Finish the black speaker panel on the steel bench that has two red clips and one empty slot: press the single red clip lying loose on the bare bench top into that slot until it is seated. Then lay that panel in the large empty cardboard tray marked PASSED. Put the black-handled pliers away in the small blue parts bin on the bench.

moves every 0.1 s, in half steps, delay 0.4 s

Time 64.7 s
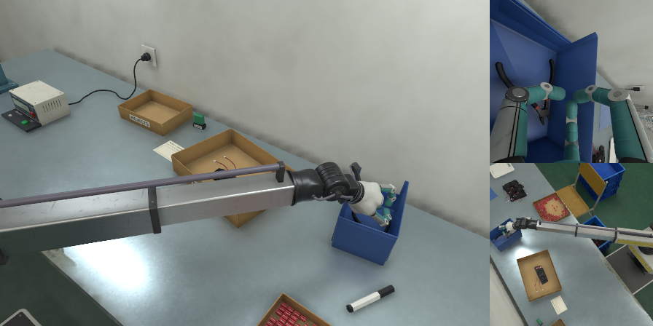C539 R602672420578558524557450435015t500480633i511507632m489507632e530636399

hold
hold
hold
hold
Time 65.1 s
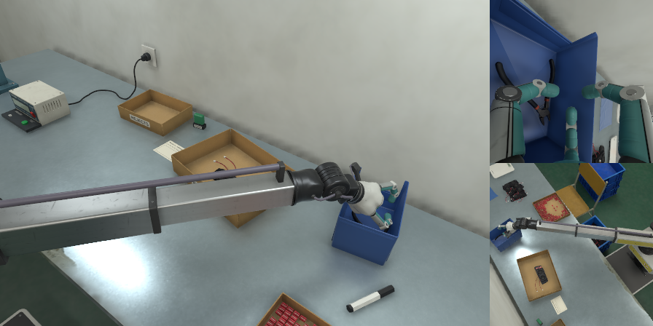C539 R602672420578558524557450435039t500471634i523513632m477513632e531636399

R500494500e500494500
R500478500e500478500
R500460500e498464499
R500448500e496454498
R500444500e496454500
R498448499e496456498
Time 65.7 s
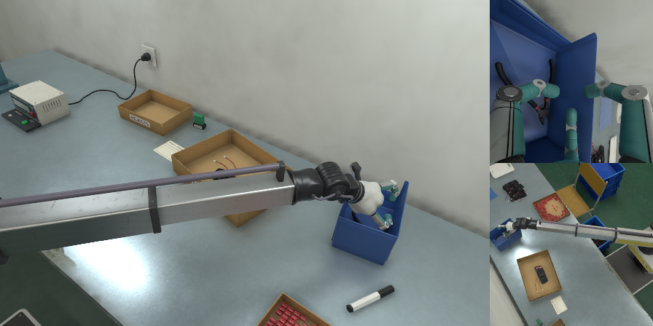C539 R602671420578558524557450435040t500472632i524514632m476514632e531636399

R500458500e502456501
R500476500e502472501
hold
hold
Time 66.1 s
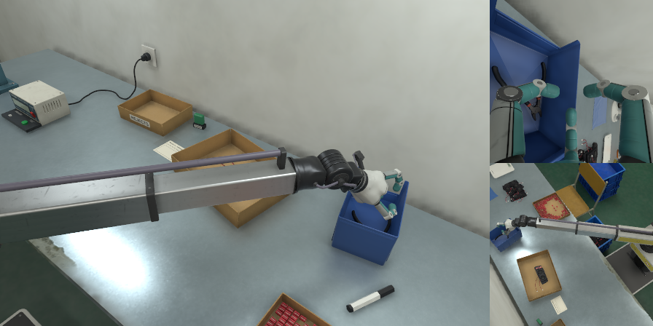C539 R602661420578558524557450435040t500472632i524514633m476514632e530627399

hold
hold
R478500495t500498500i501501500m499501500
R452498488t500495501i504502501m496503501
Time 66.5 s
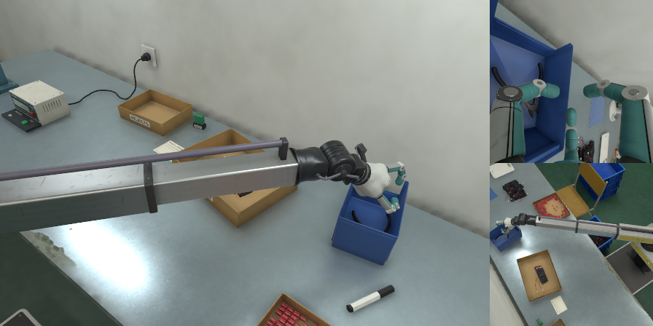C539 R602657420578559524557450435040t500472632i524514633m476514632e530620399

R428498482t500492505i507504505m493504505
R415500480t500490509i509505509m491505509
R406500477t500490511i508504510m493504510
R404500476t500490509i510506509m491506509
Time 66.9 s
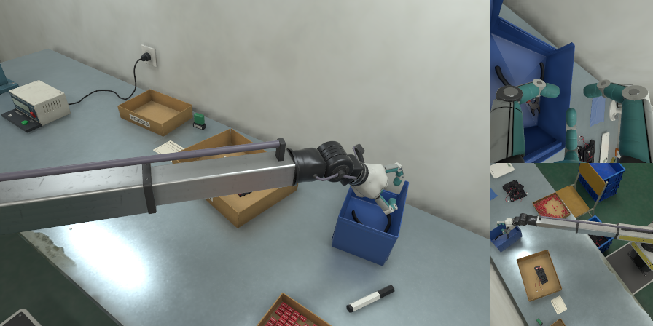C539 R599657419578559524557450435041t500471632i525514633m475514633e529621399

R405500475t500492505m492504506
R405500475m495503503
R404500476
R406500477
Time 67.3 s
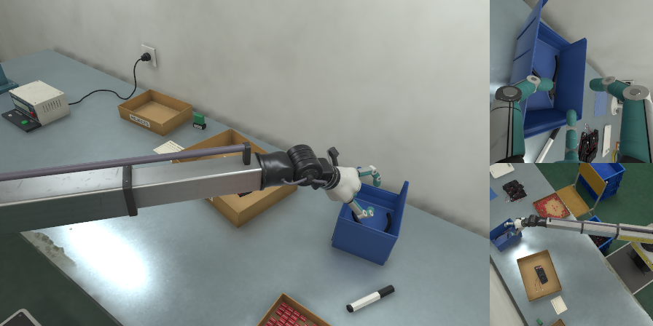C539 R583657415578558524557450435063t500460642i534520641m466520641e512621394

R416500478
R429500481
R444502486
R457500491
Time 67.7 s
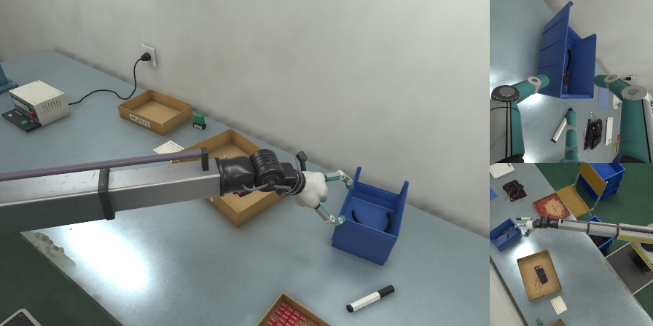C539 R560656409578558524557450435079t500452647i541524647m458524647e491621389

R478500495
hold
hold
hold
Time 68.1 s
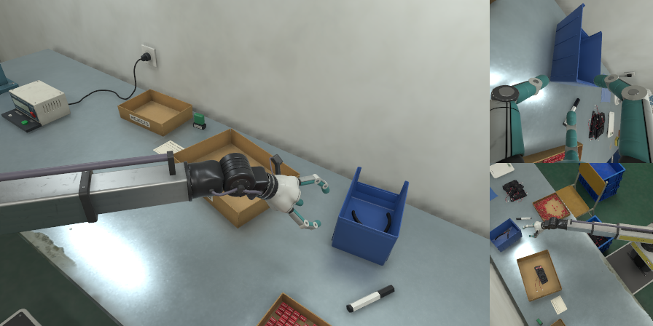C539 R545657406578558524557450435079t500452647i541524647m458524647e475621385

hold
hold
hold
hold
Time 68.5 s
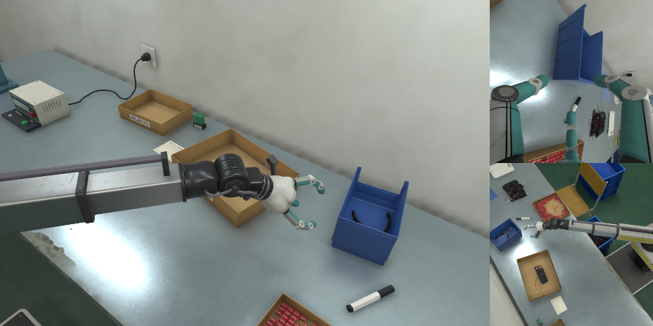C539 R544657405578558524557450435079t500452647i541524647m458524647e472621384

hold
hold
hold
hold
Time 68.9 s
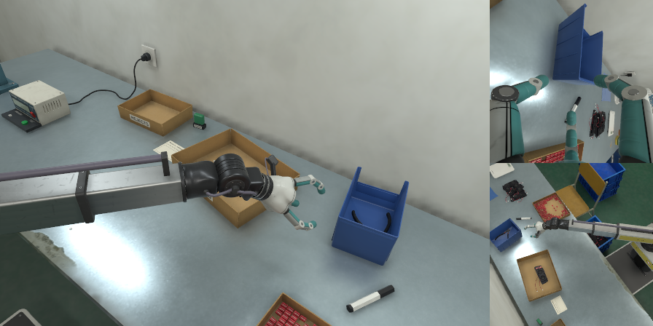C539 R544657405578558524557450435079t500452647i541524647m458524647e472621384

done
